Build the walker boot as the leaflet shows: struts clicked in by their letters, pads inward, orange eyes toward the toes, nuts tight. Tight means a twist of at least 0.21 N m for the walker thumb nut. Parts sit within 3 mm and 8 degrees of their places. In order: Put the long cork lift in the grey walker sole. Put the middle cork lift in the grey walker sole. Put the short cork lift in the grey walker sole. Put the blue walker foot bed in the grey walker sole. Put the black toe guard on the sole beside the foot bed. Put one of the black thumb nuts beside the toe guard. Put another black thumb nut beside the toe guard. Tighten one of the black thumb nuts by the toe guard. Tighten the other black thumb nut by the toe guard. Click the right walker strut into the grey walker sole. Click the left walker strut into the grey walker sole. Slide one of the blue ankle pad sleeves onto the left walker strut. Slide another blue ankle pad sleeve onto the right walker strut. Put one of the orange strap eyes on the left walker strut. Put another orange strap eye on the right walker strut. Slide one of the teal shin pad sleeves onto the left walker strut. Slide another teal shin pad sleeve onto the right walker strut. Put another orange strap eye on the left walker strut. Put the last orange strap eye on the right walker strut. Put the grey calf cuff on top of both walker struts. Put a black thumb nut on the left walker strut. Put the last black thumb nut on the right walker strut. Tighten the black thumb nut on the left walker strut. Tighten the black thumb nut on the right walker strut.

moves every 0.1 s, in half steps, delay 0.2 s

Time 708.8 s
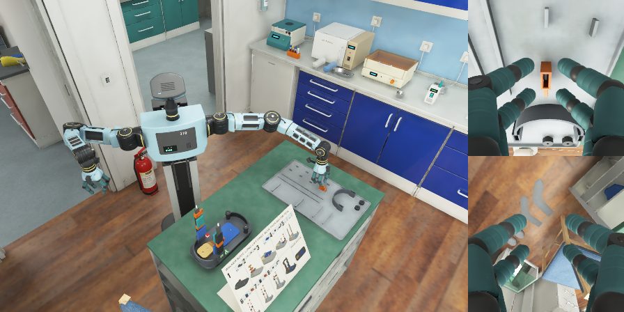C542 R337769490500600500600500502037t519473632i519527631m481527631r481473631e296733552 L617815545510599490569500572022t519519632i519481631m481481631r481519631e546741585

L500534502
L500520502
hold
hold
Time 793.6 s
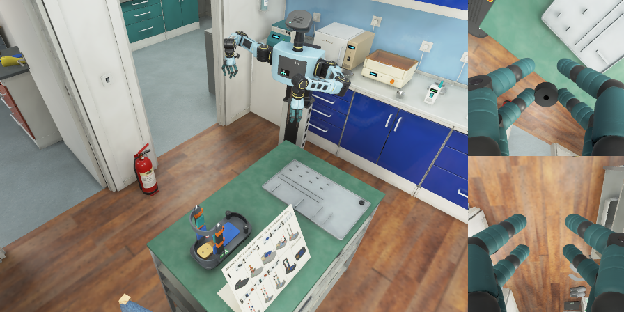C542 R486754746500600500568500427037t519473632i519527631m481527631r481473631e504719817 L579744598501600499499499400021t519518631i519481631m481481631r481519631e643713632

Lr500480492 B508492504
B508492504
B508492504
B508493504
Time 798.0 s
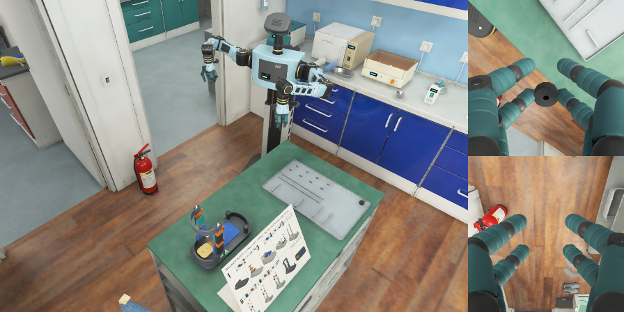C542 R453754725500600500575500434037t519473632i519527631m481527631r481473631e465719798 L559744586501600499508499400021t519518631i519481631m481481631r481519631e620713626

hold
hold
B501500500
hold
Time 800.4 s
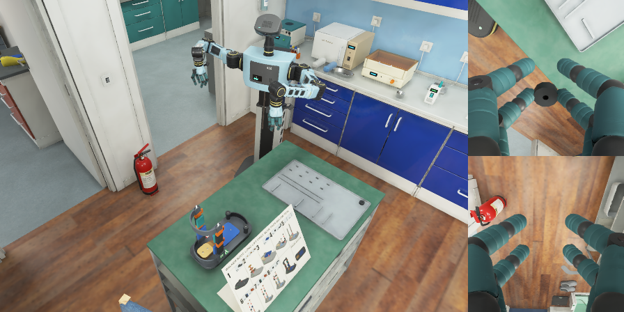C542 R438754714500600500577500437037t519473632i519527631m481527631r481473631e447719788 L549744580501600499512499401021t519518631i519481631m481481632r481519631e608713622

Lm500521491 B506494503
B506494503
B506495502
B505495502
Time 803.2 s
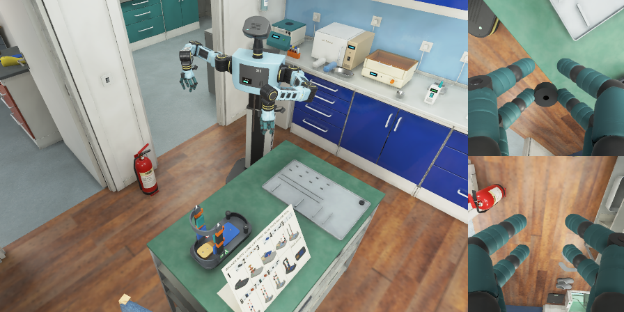C542 R421754700500600500580500441037t519473632i519527631m481527631r481473631e426719774 L539744572502600499517499401021t519518631i519481631m481481631r481519631e596713617

B504498502
B505497502
B506496502
B507496503
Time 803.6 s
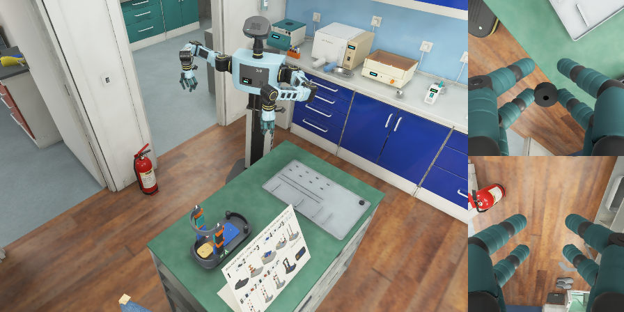C542 R421754700500600500581500441037t519473632i519527631m481527631r481473631e425719774 L539743571501600499517499401021t519518631i519481631m481481631r481519631e595713616

B509495504
B509495504
B509495504
B509495504
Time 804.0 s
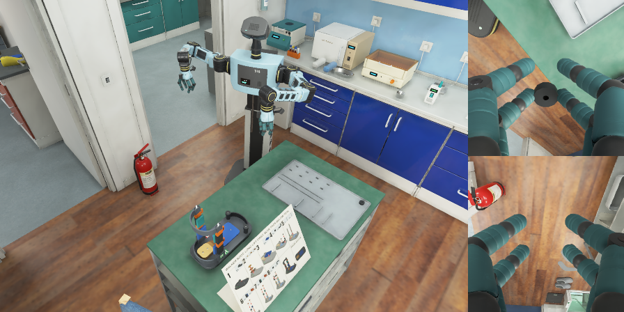C542 R418754697500600500581500441037t519473632i519527631m481527631r481473631e422719771 L537744569501600499518499402021t519518631i519481631m481481631r481519631e594713615

B510495504
B510495504
B509495503
B508495503
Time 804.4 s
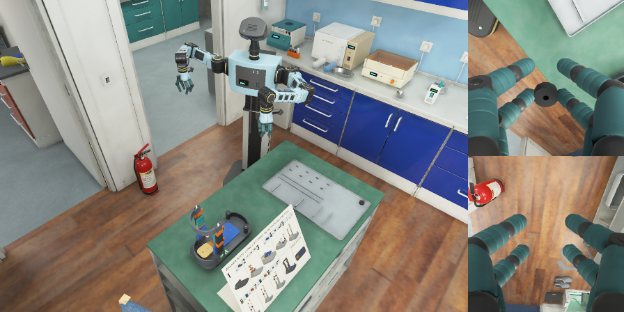C542 R415754692500600500582500442037t519473632i519527631m481527631r481473631e418719766 L536744566501600500519499402021t519518631i519481631m481481631r481519631e591713613

B507496503
B506496503
B505497502
B504498501
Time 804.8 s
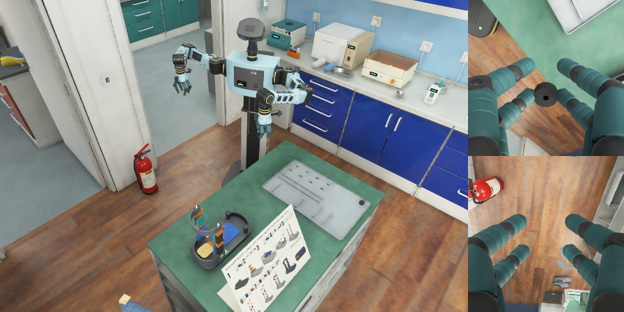C542 R412754689500600500582500443037t519473632i519527631m481527631r481473631e415719763 L534744564501600500520499402021t519518631i519481631m481481631r481519631e590713611

hold
hold
B501499501
B502499502
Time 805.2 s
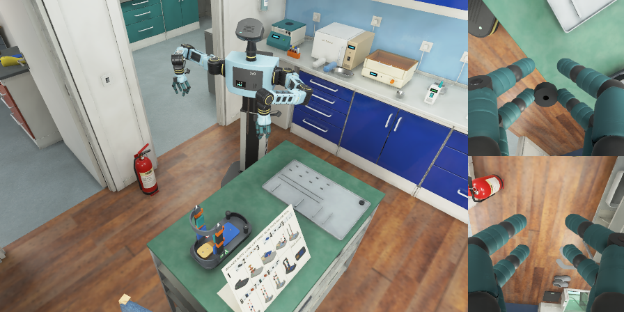C542 R411754687500600500582500443037t519473632i519527631m481527631r481473631e413719761 L533744563501600500520499402021t519518631i519481631m481481631r481519631e588713610

B504498502
B505497502
B507496502
B507496503
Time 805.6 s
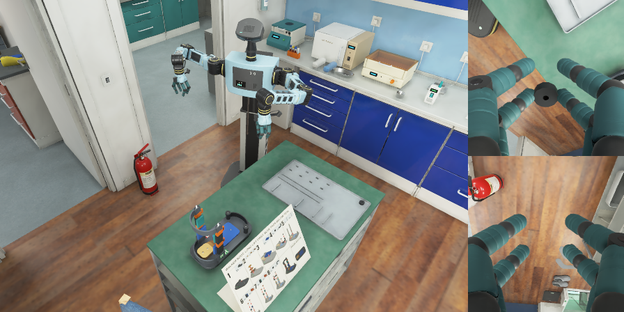C542 R411754686500600500583500444037t519473632i519527631m481527631r481473631e413719760 L534743562501600499521499402021t519518631i519481631m481481631r481519631e588713609

B508495503
B509495504
B510495504
B510495504
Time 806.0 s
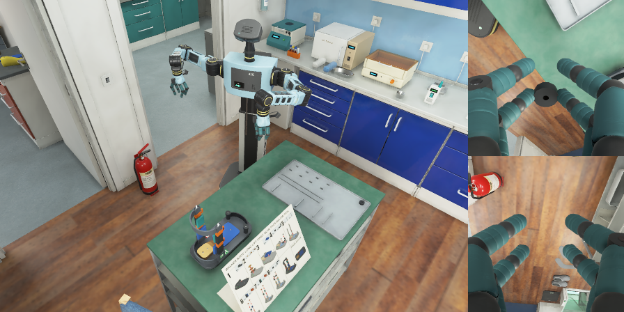C542 R408754682500600500583500444037t519473632i519527631m481527631r481473631e409719756 L532744560501600500521499402021t519518631i519481631m481481631r481519631e586713607

B509495504
B509495504
B508495503
Lm500523491 B508495503
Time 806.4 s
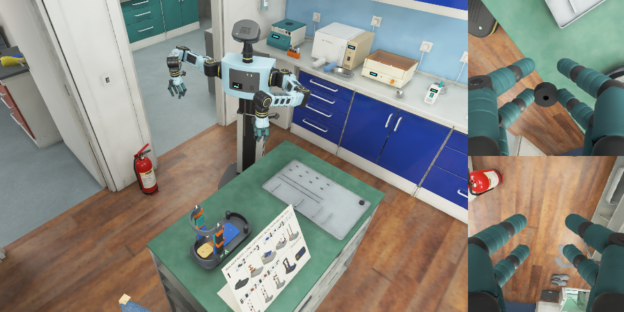C542 R405754678500600500584500445037t519473632i519527631m481527631r481473631e405719752 L530744556502600500523499403021t519518631i519481631m481481631r481519631e584713605

B507496503
B506497503
Lm500523491r500478491 B504498502
B503498501
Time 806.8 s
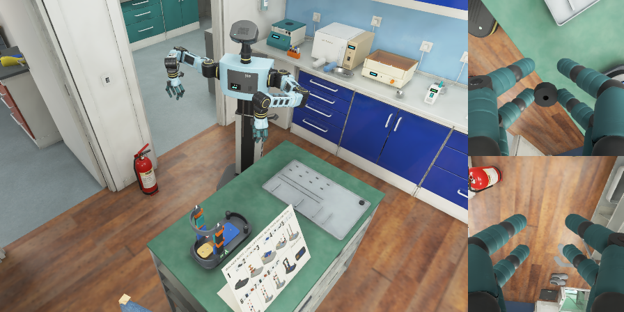C542 R403754675500600500584500446037t519473632i519527631m481527631r481473631e403719749 L529743555501600500523499403021t519518631i519481631m481481631r481518631e583713603

hold
hold
B501500501
B503499501
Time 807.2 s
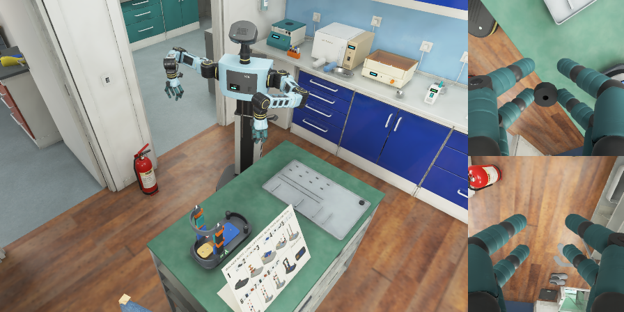C542 R402754674500600500584500446037t519473632i519527631m481527631r481473631e401719748 L528744554501600500524499403021t519518631i519481631m481481631r481518631e582713603

B505497502
B506496502
B507496503
B508496503
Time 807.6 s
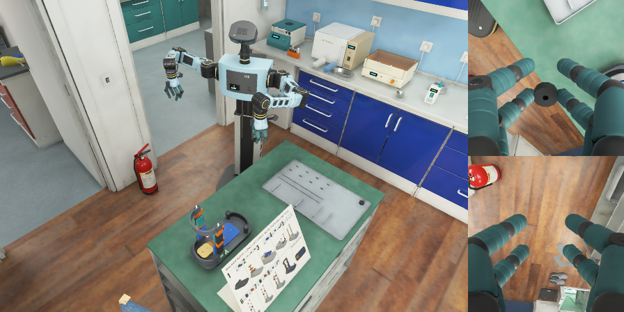C542 R401754672500600500585500447037t519473632i519527631m481527631r481473631e400719746 L528744553501600500524499403021t519518631i519481631m481481631r481518631e581713602

Lm500524490 B509495504
Lr500479491 B509495504
B509495504
B510495504
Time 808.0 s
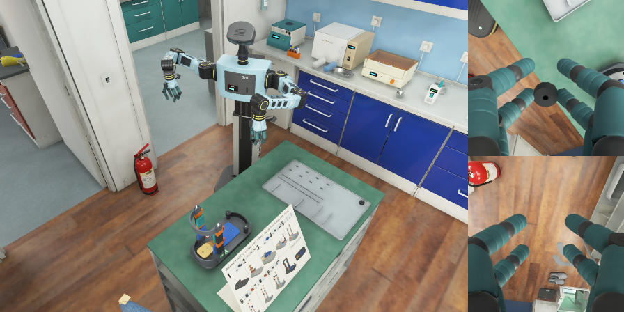C542 R398754669500600500585500447037t519473632i519527631m481527631r481473631e397719743 L527744551501600500525499403021t519518631i519481631m481481631r481518631e579713600

B510495504
B509495504
B508495503
B507496503
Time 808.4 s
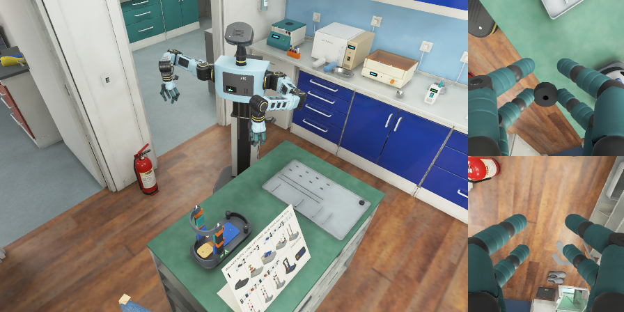C542 R396754664500600500586500448037t519473632i519527631m481527631r481473631e394719739 L525744548501600500526499403021t519518631i519481631m481481631r481518631e578713598

B506496502
B505497502
Lm500524489 B504498502
hold
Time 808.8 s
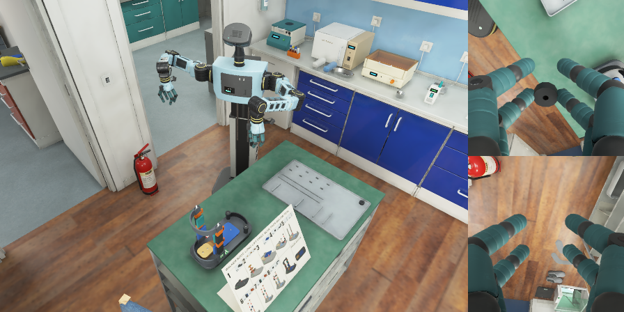C542 R393754661500600500586500449037t519473632i519527631m481527631r481473631e391719735 L524744545502600500527499404021t519518631i519481631m481481631r481518631e576713596

hold
B501499500
B503498501
B504498502
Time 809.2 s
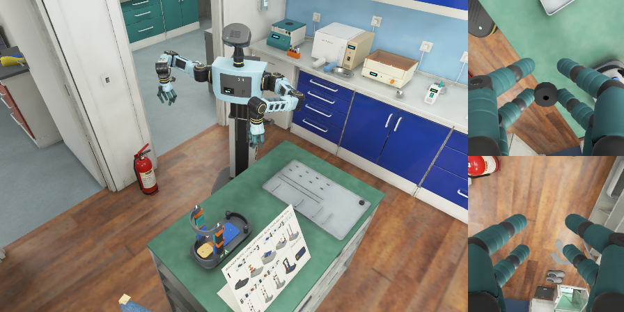C542 R393754660500600500586500449037t519473632i519527631m481527631r481473631e390719734 L524744544502600500527499404021t519518631i519481631m481481631r481519631e575713595

B505497502
B506496502
B508496503
B509496504
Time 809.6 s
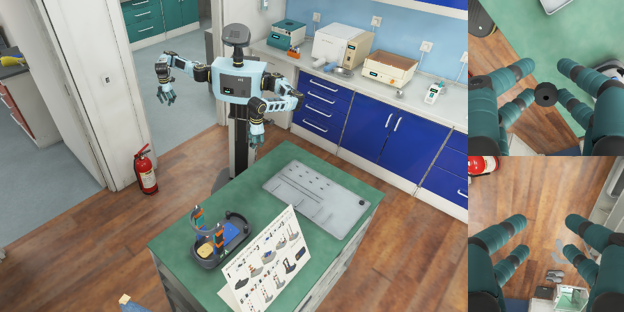C542 R392754658500600500586500450037t519473632i519527631m481527631r481473631e388719732 L523744543501600500528499404021t519518631i519481631m481481631r481519631e574713594

B509495504
B509494504
B509495504
B510495504
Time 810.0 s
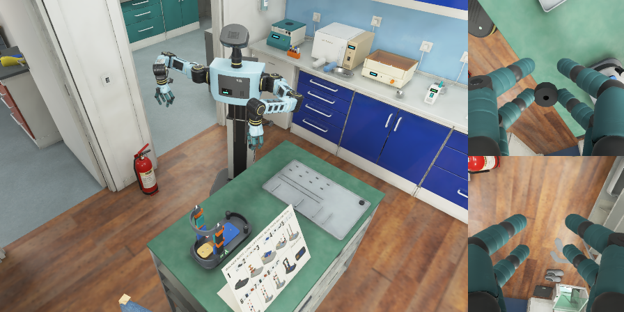C542 R390754654500600500587500451037t519473632i519527631m481527631r481473631e386719729 L522744541501600500529499404021t519518631i519481631m481481631r481519631e573713592

B509495503
B509495503
B508496503
B507496503
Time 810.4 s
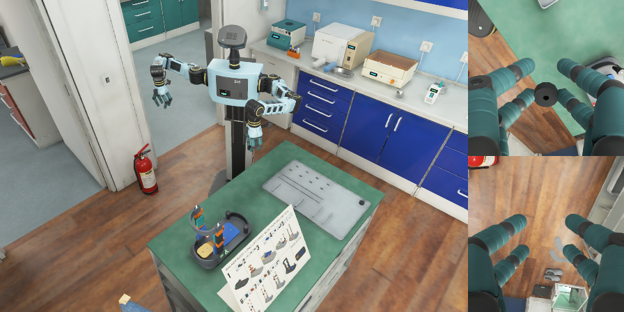C542 R387754650500600500587500451037t519473632i519527631m481527631r481473631e382719724 L521744538501600500530499404021t519518631i519481631m481481631r481519631e571713590

Lr500478492 B505497502
B504498502
B503499501
hold
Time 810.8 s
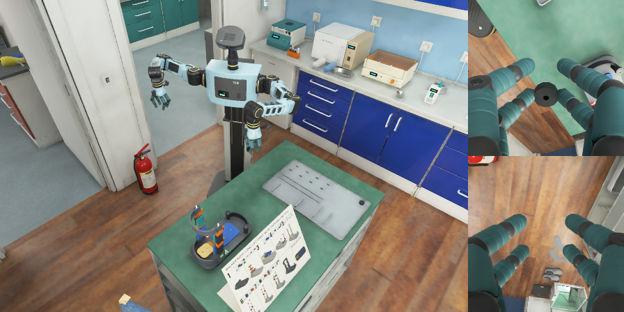C542 R385754646500600500588500452037t519473632i519527631m481527631r481473631e379719721 L519744535502600500530499405021t519518631i519481631m481482631r481519631e569713588

Lm500523490r500477491
B501499501
Lr500477490 B503498502
B505497502
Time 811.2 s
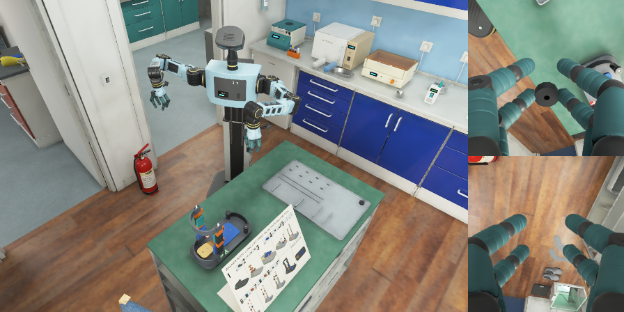C542 R384754646500600500588500452037t519473632i519527631m481527631r481473631e379719720 L519744535501600500530499405021t519518631i519481631m481482631r481519632e569713587

B506496502
L500500500m500522491r500476490 B507496503
B508496504
B509495504
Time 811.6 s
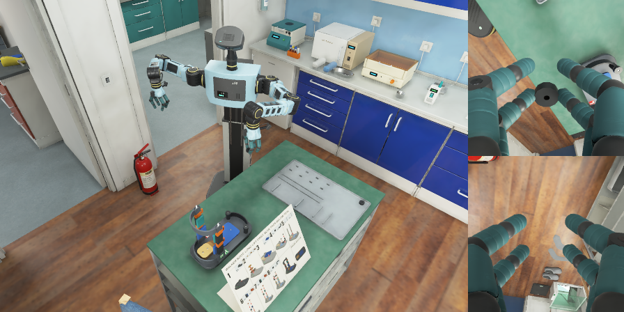C542 R383754644500600500588500453037t519473632i519527631m481527631r481473631e377719718 L519744534501600500531499405021t519518631i519481631m481482631r481519632e568713586

B509494504
Lr500476489 B509495504
B509495504
B510495503
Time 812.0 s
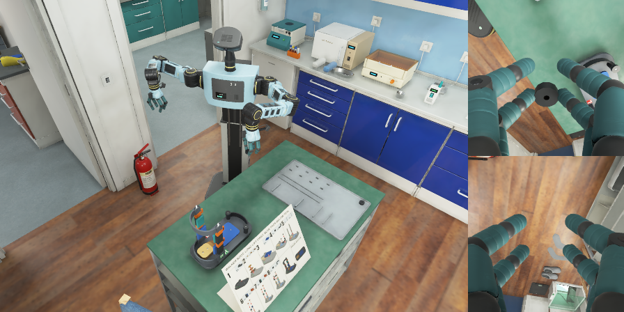C542 R381754639500600500589500454037t519473632i519527631m481527631r481473631e374719713 L517744531501600500532499405021t519518631i519481631m481482631r481519632e566713584

B509495503
B509495503
B508496504
B507496503
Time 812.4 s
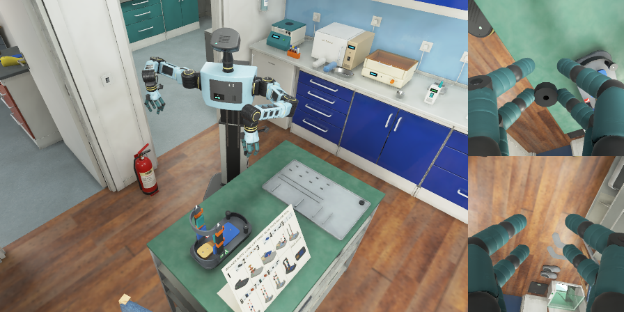C542 R378754635500600500589500455037t519473632i519527631m481527631r481473631e371719709 L516744528501600500533499406021t519518631i519481631m481481631r481519631e565713582

B505497502
B504497502
hold
hold
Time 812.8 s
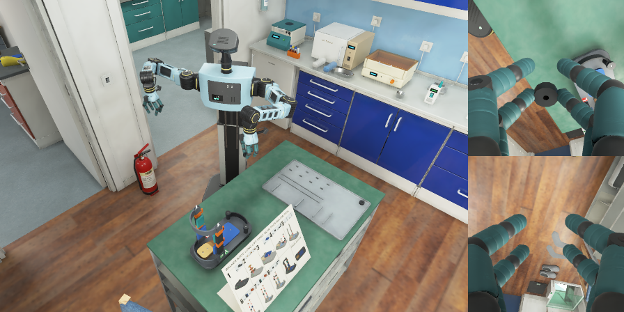C542 R377754632500600500589500455037t519473632i519527631m481527631r481473631e369719706 L515744526502600500534499406021t519518631i519481631m481481631r481519631e563713580

B501500500
B502499500
B503498501
B505497502
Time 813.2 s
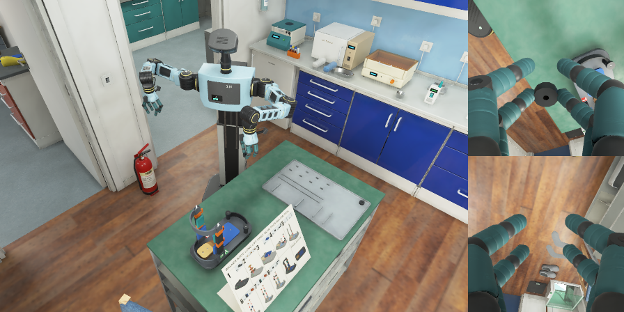C542 R376754631500600500590500456037t519473632i519527631m481527631r481473631e368719705 L515743526502600500534499406021t519518631i519481631m481481631r481519631e563713580

B506497503
B507496503
B508496503
B509495503
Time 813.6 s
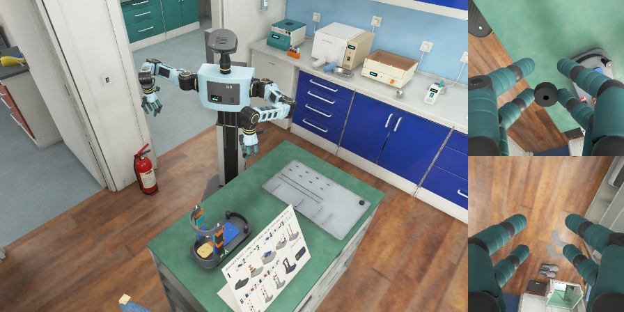C542 R375754629500600500590500456037t519473632i519527631m481527631r481473631e366719702 L514744524502600500535499406021t519518631i519481631m481481631r481519631e562713578

Lr500476489 B509495504
B509495504
B510495504
B510495504
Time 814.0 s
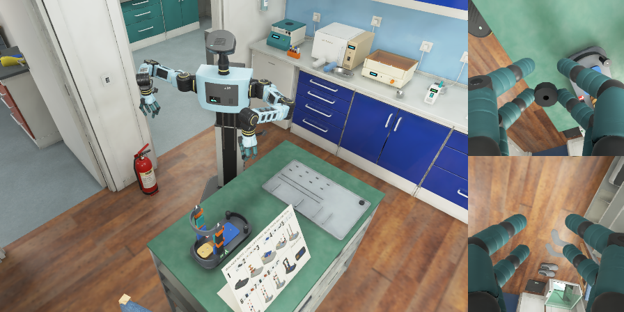C542 R373754624500600500590500457037t519473632i519527631m481527631r481473631e363719698 L513744521501600500535499407021t519518631i519481631m481481631r481519631e560713576

B509495504
B508495503
B507496503
B506497503
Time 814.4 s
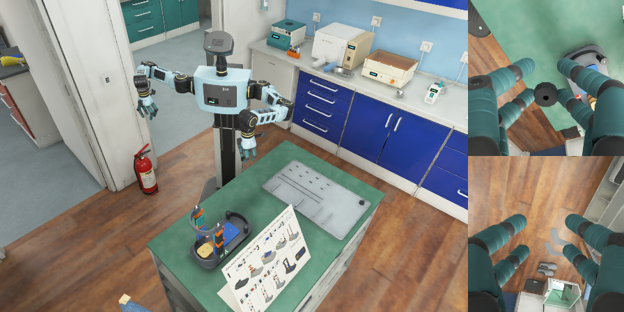C542 R370754620500600500591500458037t519473632i519527631m481527631r481473631e360719693 L512744518502600500536499407021t519518631i519481631m481481631r481519631e558713573

B505497502
B504498501
hold
hold
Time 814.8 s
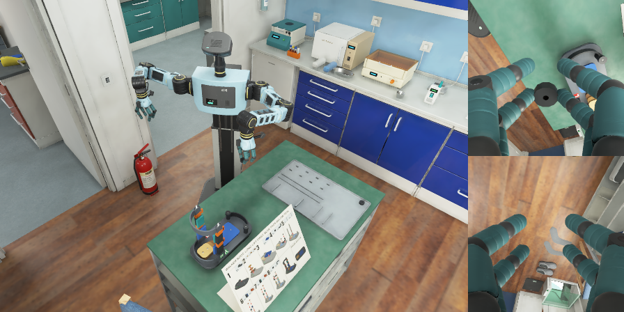C542 R369754617500600500591500459037t519473632i519527631m481527631r481473631e358719690 L511744516501600500537499407021t519518631i519481631m481481631r481519631e557713572

B501499501
B502498501
B504497502
B505497502
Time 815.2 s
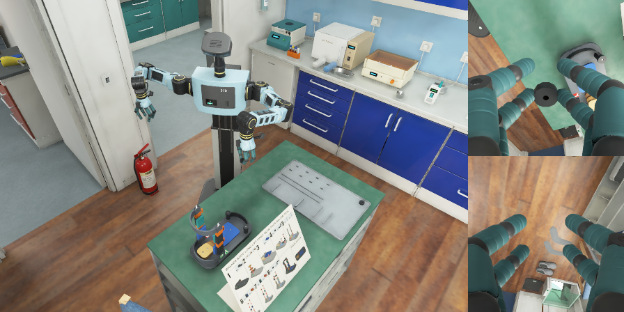C542 R369754617500600500591500459037t519473632i519527631m481527631r481473631e358719690 L511744516501600500537499407021t519518631i519481631m481481631r481519631e557713572

B507496503
B508496503
B508495503
B509495504
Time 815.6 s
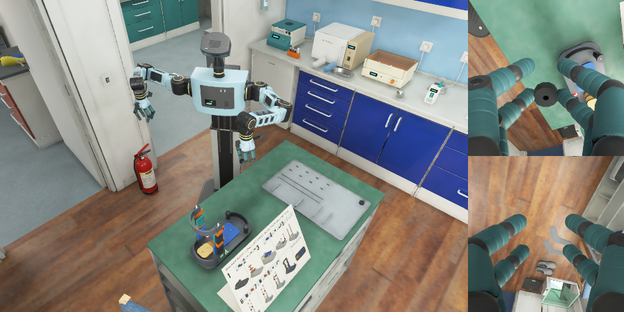C542 R367754614500600500591500459037t519473632i519527631m481527631r481473631e356719686 L510744514502600500538499407021t519518631i519481631m481481631r481519631e556713570

B509495504
B510495504
B509495504
B509495504
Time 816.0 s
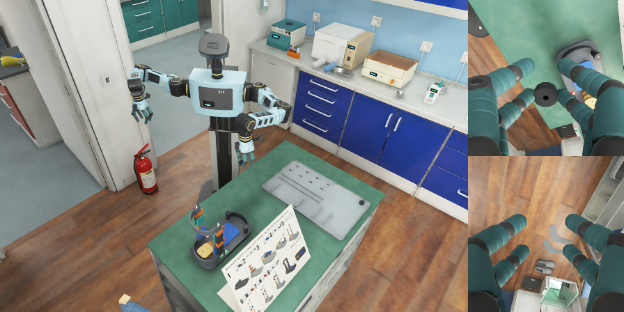C542 R366754610500600500592500460037t519473632i519527631m481527631r481473631e354719683 L510743511501600500539499408021t519518631i519481631m481481631r481519631e555713568

Lm500523490 B508495503
B508496503
B507496503
B506497502
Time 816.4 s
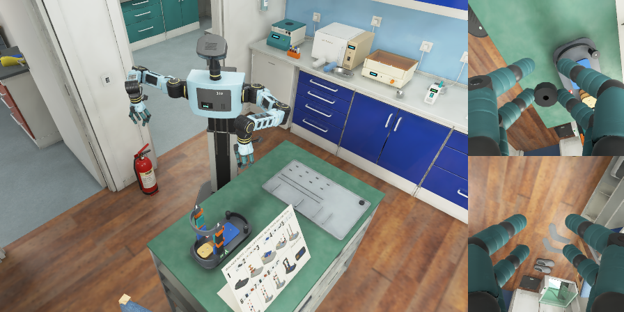C542 R363754605500600500592500461037t519473632i519527631m481527631r481473631e350719678 L508744508502600500540499408021t519518631i519481631m481481631r481519631e553713565

B504497502
hold
B501499501
hold
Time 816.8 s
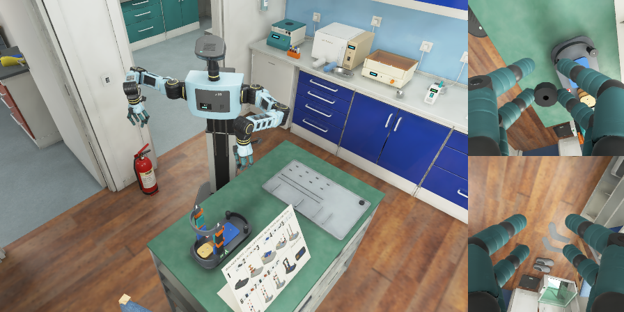C542 R362754602500600500592500462037t519473632i519527631m481527631r481473631e349719676 L508744506502600500540499408021t519518631i519481631m481481631r481519631e552713564

B502499500
B504498501
B505498502
B506497503
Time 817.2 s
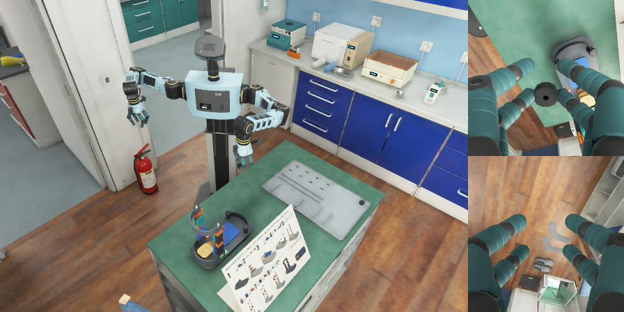C542 R362754602500600500592500462037t519473632i519527631m481527631r481473631e348719674 L508743506501600500540499409021t519518631i519481631m481481631r481519631e551713563

Lr500477489 B507496503
B508495503
B509495503
B509495504
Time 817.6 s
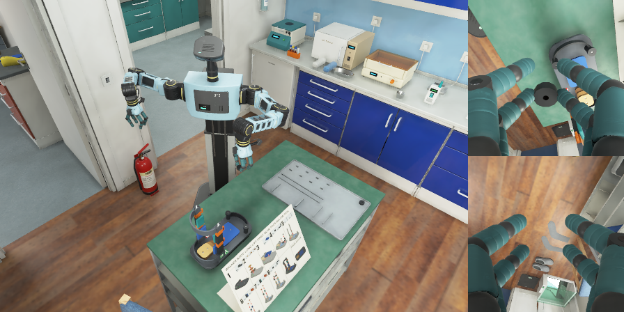C542 R361754598500600500593500463037t519473632i519527631m481527631r481473631e346719671 L507744504501600500541499409021t519518631i519481631m481481631r481518631e550713561

B509495504
B509495504
B510495504
B509495504
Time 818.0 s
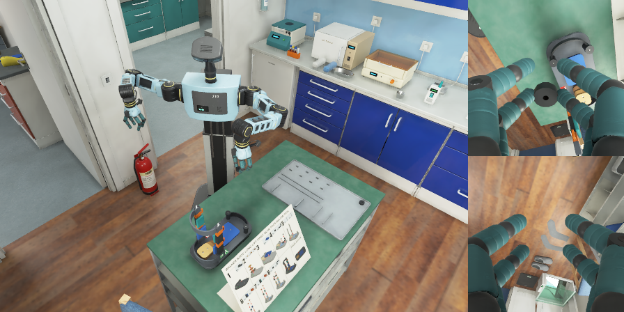C542 R359754594500600500593500464037t519473632i519527631m481527631r481473631e344719667 L506744501502600500542499409021t519518631i519481631m481481631r481518631e549713559

B508495503
B507496503
B507496503
B506497502
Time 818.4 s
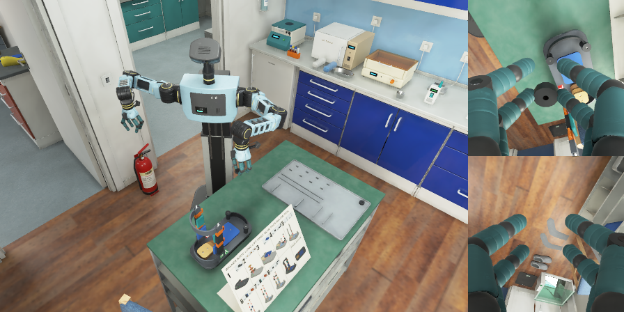C542 R357754590500600500594500465037t519473632i519527631m481527631r481473631e342719663 L505744498502600500543499410021t519518631i519481631m481481631r481518631e548713557

B504498501
B502499501
hold
B501499501
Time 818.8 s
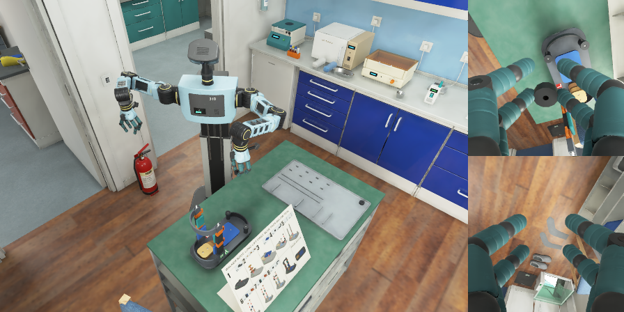C542 R355754587500600500594500465037t519473632i519527631m481527631r481473631e340719659 L504744496502600500544499410021t519518631i519481631m481481631r481518631e547713555

B502499501
B503498501
Lr500477490 B504498501
B505497502
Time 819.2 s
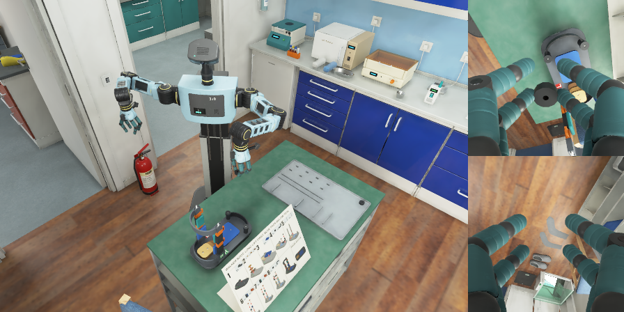C542 R356754587500600500594500465037t519473632i519527631m481527631r481473631e340719659 L505743496501600500544499410021t519518631i519481631m481481631r481518631e546713555

B507497503
B508496503
B509495504
B510494504
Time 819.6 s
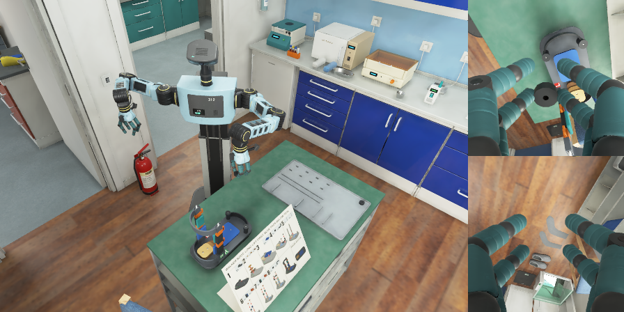C542 R354754584500600500594500466037t519473632i519527631m481527631r481473631e338719656 L504744494502600500544499410021t519518631i519481631m481481631r481519631e546713553

B511494504
B511494504
B512493505
B513492506
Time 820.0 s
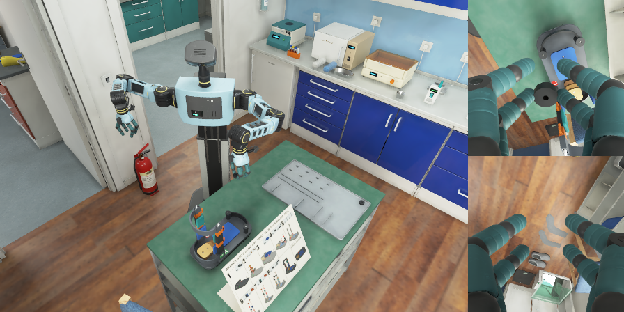C542 R352754578500600500594500467037t519473632i519527631m481527631r481473631e335719650 L503744490502600500545499411021t519518631i519481631m481481631r481519631e543713550

B514492506
B515492506
Lm500524489 B516492506
B516491507
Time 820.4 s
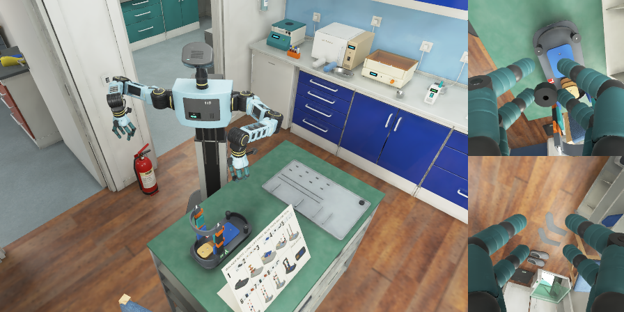C542 R350754572500600500595500468037t519473632i519527631m481527631r481473631e332719644 L502744487501600500547499412021t519518631i519481631m481481631r481519631e542713547

B516491507
B516491507
B516491506
B516491506
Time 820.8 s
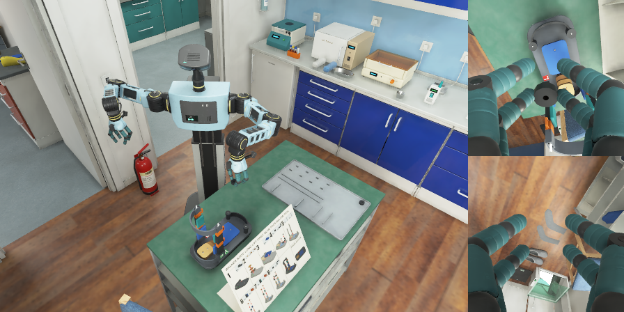C542 R347754564500600500595500470037t519473632i519527631m481527631r481473631e328719636 L501744481501600500548499412021t519518631i519481631m481481631r481519631e539713542

Lr500476491 B516491507
B516492507
B516492507
Lr500476490 B515491506
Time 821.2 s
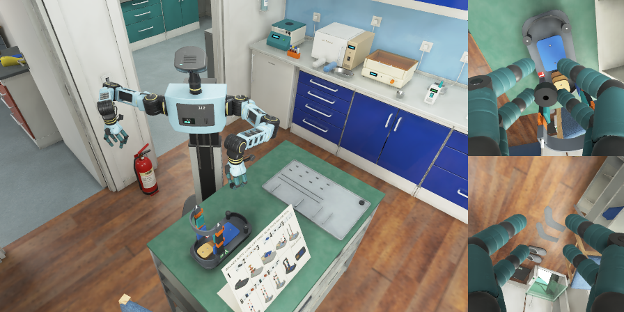C542 R344754556500600500596500472037t519473632i519527631m481527631r481473631e323719627 L499743476502600500550499413021t519518631i519481631m481481631r481519631e537713538

B515491506
B514492506
B514493506
B513493505
